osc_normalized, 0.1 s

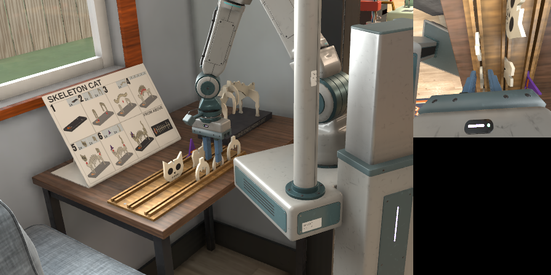R 316 217 818, -2 0 -100, 87 50 -2, 27. Base. Camera -898 685 1430, 86 -32 -39, -37 -93 -7

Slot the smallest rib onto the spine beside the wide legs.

[-0.003, -0.005, 0.000, 0.000, 0.000, 0.000, 0.93, 0.000, 0.000, 0.000]
